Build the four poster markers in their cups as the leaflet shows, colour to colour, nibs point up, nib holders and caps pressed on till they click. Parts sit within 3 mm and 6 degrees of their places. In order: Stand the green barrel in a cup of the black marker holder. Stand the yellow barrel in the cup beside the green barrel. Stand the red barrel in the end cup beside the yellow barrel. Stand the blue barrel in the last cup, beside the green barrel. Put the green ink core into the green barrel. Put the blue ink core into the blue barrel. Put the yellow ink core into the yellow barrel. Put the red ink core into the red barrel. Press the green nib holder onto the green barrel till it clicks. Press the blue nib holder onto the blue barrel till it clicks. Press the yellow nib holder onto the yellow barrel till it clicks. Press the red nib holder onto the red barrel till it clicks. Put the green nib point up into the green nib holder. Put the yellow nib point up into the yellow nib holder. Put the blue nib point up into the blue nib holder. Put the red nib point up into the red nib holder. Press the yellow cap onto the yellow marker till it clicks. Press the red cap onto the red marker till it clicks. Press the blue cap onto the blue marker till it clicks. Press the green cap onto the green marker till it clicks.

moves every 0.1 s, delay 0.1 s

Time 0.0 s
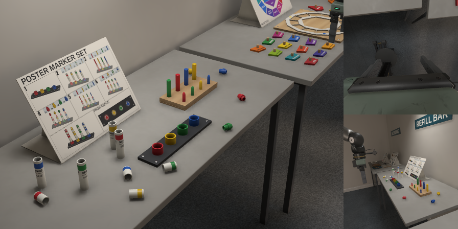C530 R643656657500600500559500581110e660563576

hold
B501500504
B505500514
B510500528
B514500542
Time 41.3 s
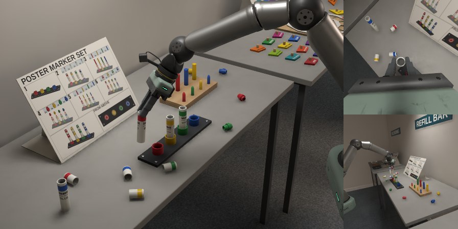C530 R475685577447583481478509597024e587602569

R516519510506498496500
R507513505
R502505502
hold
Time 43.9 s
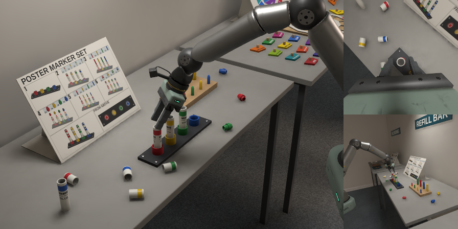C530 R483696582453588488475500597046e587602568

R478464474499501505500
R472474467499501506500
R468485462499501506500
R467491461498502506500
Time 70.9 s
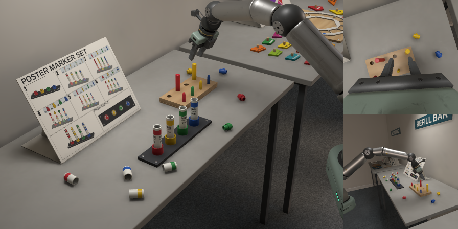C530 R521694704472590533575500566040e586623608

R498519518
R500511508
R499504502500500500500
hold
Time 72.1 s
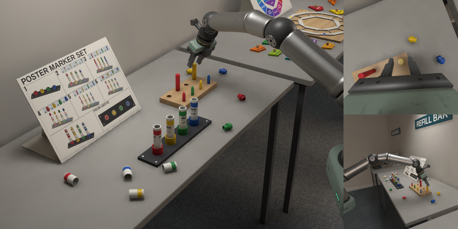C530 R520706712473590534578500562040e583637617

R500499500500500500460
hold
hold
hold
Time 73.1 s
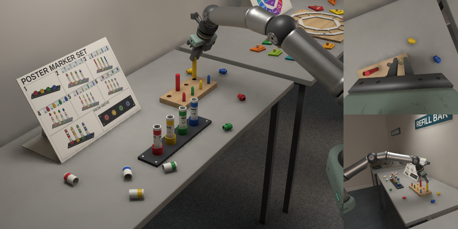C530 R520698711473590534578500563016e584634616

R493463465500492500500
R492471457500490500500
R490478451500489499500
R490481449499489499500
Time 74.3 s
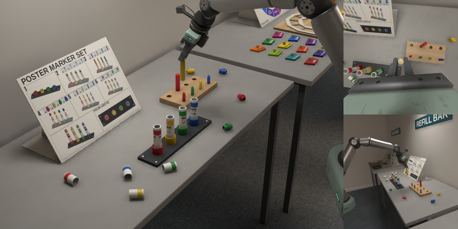C530 R506672650460590518542500591016e596599581

R489496447499488500500
R489497447499488500500
R489500447500489499500
R490502446500489500500
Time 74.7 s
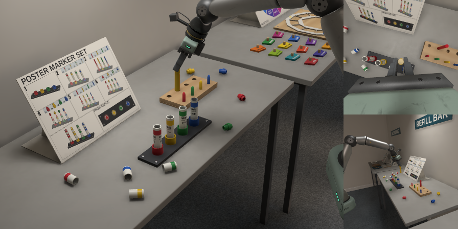C530 R500670624457590510523500597016e600595573

R490505447500489500500
R491508451500491500500
R492513461499494500500
R495514476499497500500
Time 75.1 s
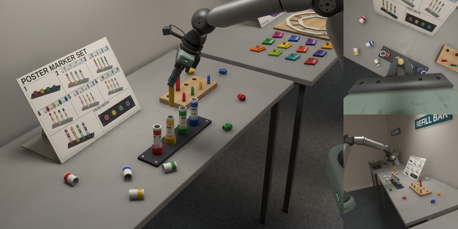C530 R495674601456590503508500600016e601593567

R498510490
hold
R500500500
hold
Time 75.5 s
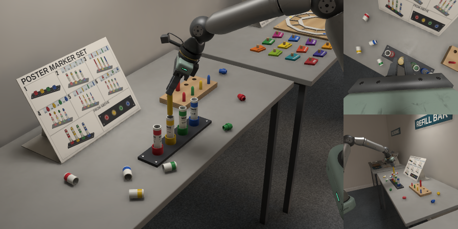C530 R494677597456590502506501600016e600594566

R500500500
R500503500
R500507500500500499500
R500509500
R500509500
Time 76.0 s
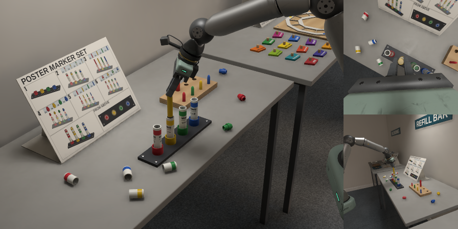C530 R494679597457590502506501600016e599594566

R501512500
R500518500
R500524500
R500528500
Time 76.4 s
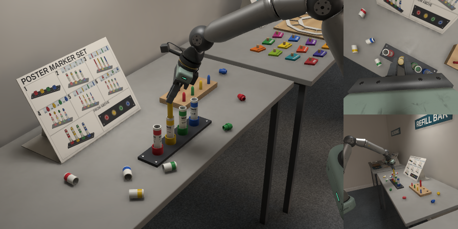C530 R494686597457590502506501600016e597595567

R500527500
R500523501
R501515500
R500508500
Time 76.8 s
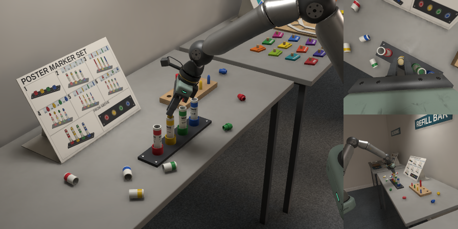C530 R494697597457590502506501600016e593598569

R500503500
hold
hold
hold
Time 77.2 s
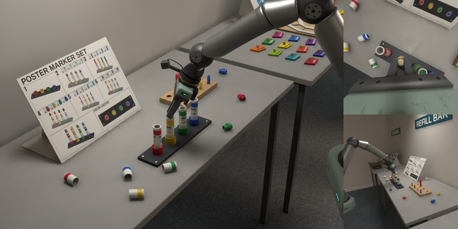C530 R494698597457590502506501600016e592599569

R500500500500500500520
hold
hold
hold
hold
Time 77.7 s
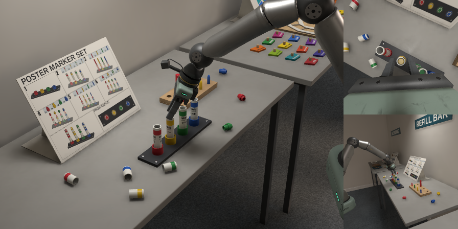C530 R494698597457590502506501600036e592599569

hold
R500488505
R501477512500502500504
R503477529500506499500
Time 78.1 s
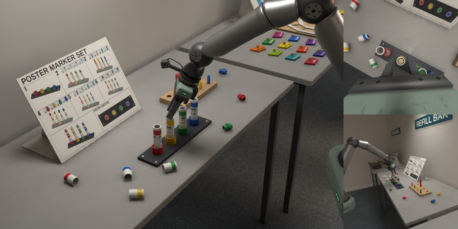C530 R494696598457590502506501600036e593598569

R504483545499509498500e498502506
R504488553499511497500e493506510
R504493553499512497500e490509514
R504497555499512497500
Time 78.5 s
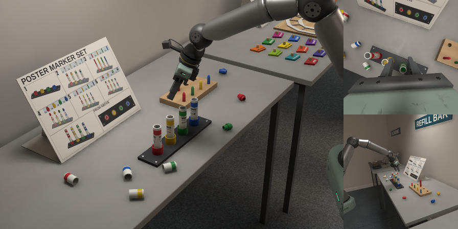C530 R496688615460591506519501598040e593599572

R504499555499512498500
R505501555500513498500
R505502555500513497500
R504504554499512497500
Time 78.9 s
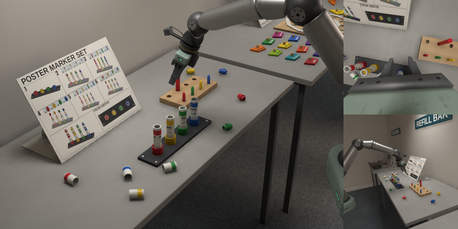C530 R499687640465593512538502593040e587605580

R504507555499512498500
R504509554500512498500
R503511553500512497500
R503516552499512497500
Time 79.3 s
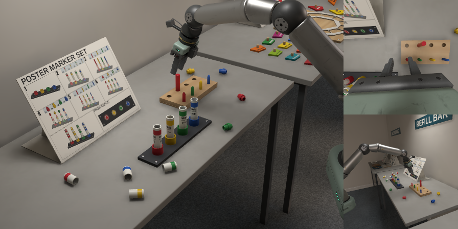C530 R501690664472595517554501584040e581616592

R502520548499511498500
R501521535500508499500
R500520520501504500500
R499512508
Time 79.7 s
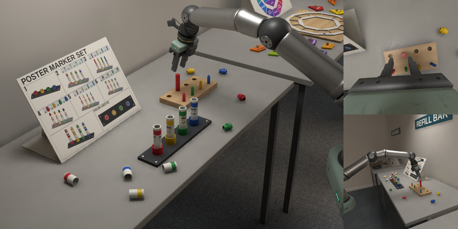C530 R503698684479596519567500574040e576634606

R499504503
hold
hold
R499508500
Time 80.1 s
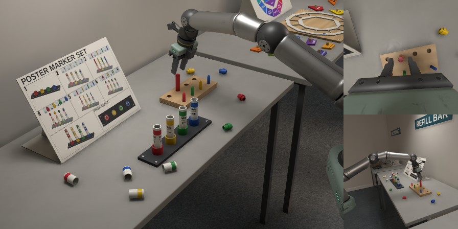C530 R503701687479596520568500573040e575637608

R499515500
R499513501
R499506500
R500503500
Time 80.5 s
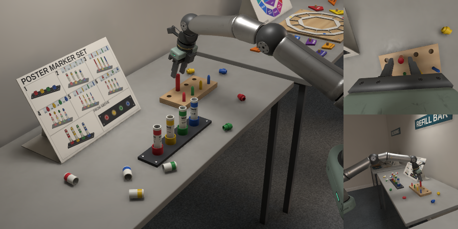C530 R502705687479596520568500573040e575638608

hold
hold
R500500500500500500460
hold
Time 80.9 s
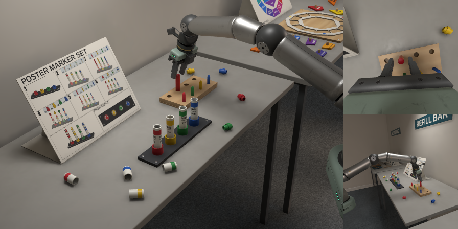C530 R502706687479596520568500573040e575638608

hold
hold
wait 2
R500488500
R500475498
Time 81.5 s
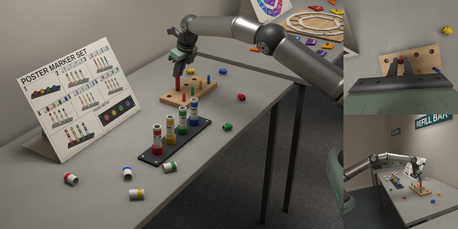C530 R502706687479596520568500573017e575638608

R499464491500498500500
R497459483500496500500
R496463471500493500500
R495471462500490500500
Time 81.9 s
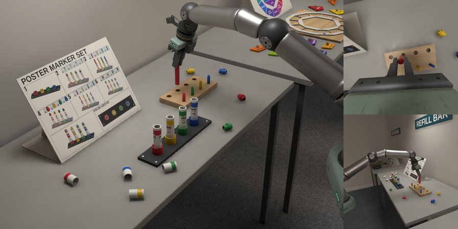C530 R501691683478595520566500575017e576632605

R493476456500489500500
R493480454500489500500
R493483453500489500500
R493485452499490499500e506480473
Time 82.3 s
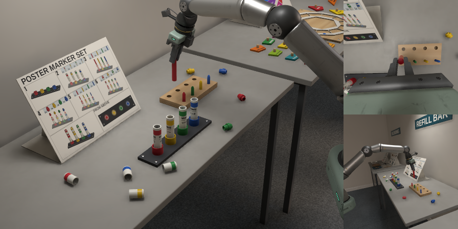C530 R498680664474595516553499585017e580618594

R493488452499490499500e506483474
R492490451500489500500
R493490451500489500500
R493492451500489500500
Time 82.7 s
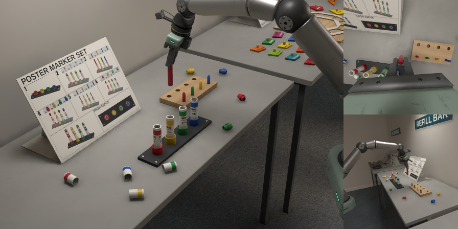C530 R494675643472595512538500593017e583609582

R493494450500489500500
R493495450500489500500
R492496451499489500500
R492497451499490500500
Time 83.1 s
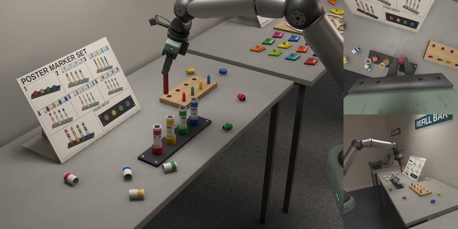C530 R491672620471595507521499598017e586603573

R493499450500490500500
R493501450500489500500
R493506451500490500500
R493509454499491500500
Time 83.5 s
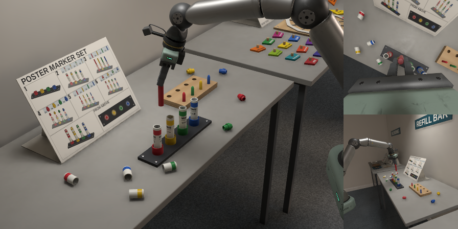C530 R487671598470595502505500600017e588601566

R495512466499494500500
R497514480
R499509491500499500500
R500503497
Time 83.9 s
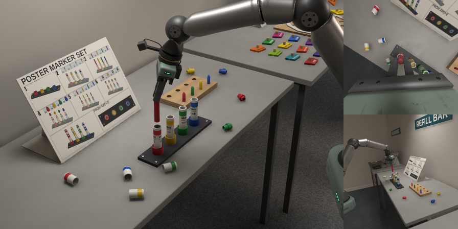C530 R484676583470595499496500600017e587601562

hold
hold
R500503501
R500507501500500499500
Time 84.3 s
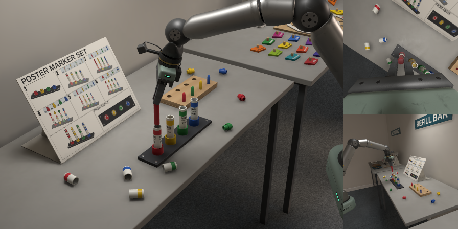C530 R484677582470595498495500600017e587601561

R500509500
R500509500
R500512500
R500518500
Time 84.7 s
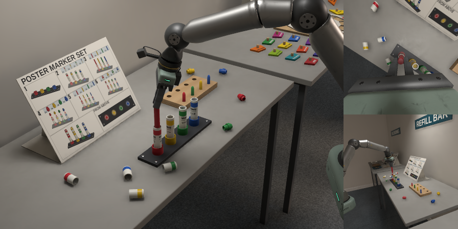C530 R484681582471596498495500600017e586602562

R500525500
R500528500
R500527500
R500523500
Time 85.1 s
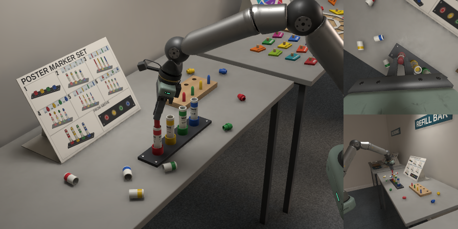C530 R484693582471596498495500600017e583604562

R501515500
R500507500
R500503500
R500501500
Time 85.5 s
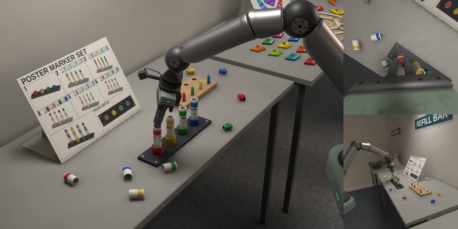C530 R484698582471596498495500600017e581606563

hold
hold
R500500500500500500519
hold
hold
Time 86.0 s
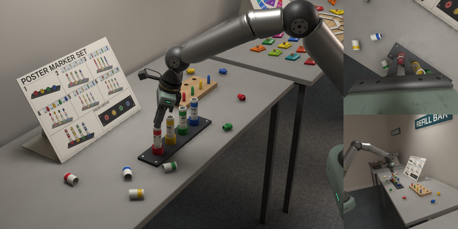C530 R484698582471596498495500600017e581606563

hold
hold
hold
R503488502
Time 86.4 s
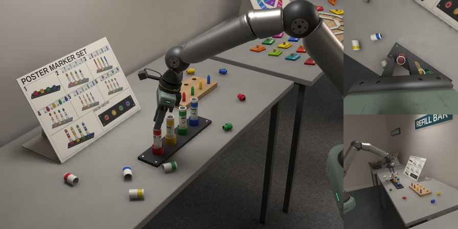C530 R484698582471596498495500600036e581606563

R509478505501499498509
R523479515503496494500
R535487524505493490500
R543495529506492488500e513490501
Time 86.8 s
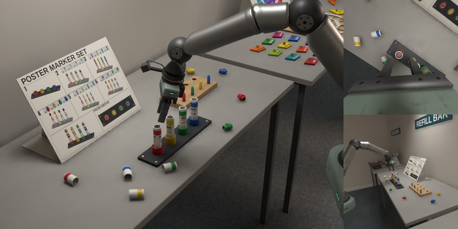C530 R489692585475597500493498600045e585602563

R544502529506492487500
R543508528505491487500
R544511529504491486500
R543514528504491486500
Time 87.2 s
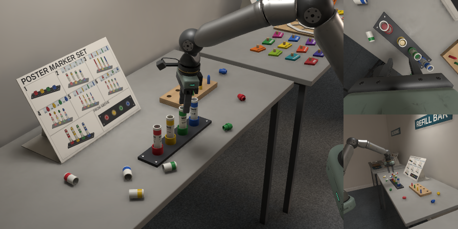C530 R509692598493600505479493597045e591599564

R541518528504491486500
R540523527504492486500
R538527524503492486500
R533531521503491486500
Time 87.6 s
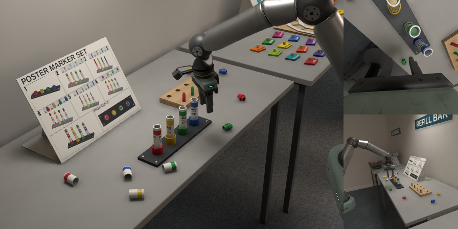C530 R528700610513599511465494593045e591599567

R528535519502492487500
R519532512501495492500
R511525506501498496500
R504513502
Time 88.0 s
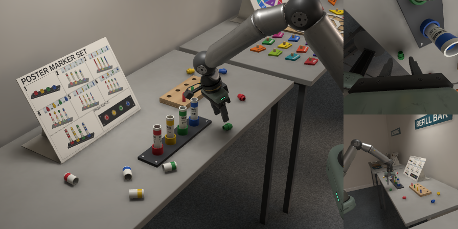C530 R540714617529595515454500589045e585604571

hold
R500500500
hold
R500502500
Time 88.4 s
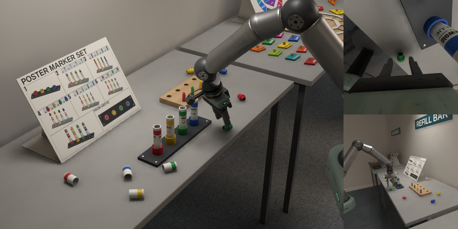C530 R541717618530594516453500588045e583605571

R501508500
R501515501
R502517501
R502516501
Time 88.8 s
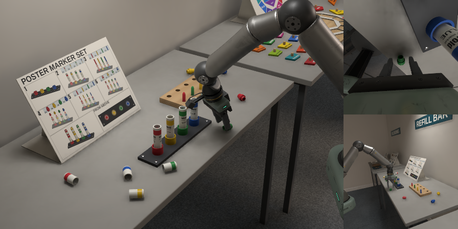C530 R542722618530594516453500588045e582607571

R501511501
R500505500
hold
hold
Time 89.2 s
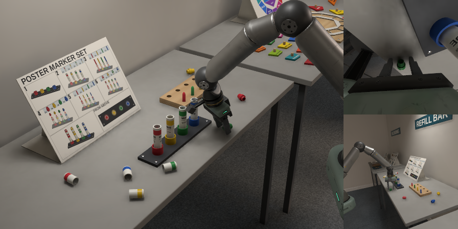C530 R542726618530594516453500588045e580609572

R500500501500500500460
R500500501500500500460
R501500500500500500461
hold
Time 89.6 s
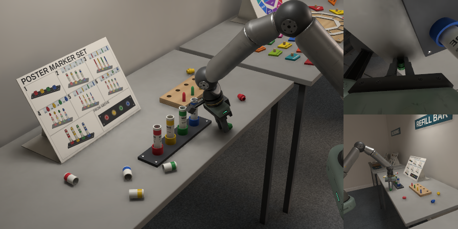C530 R542726618530594516453500588018e580609572

R500500500
hold
hold
R499487500499500502500
R498475499497499505500
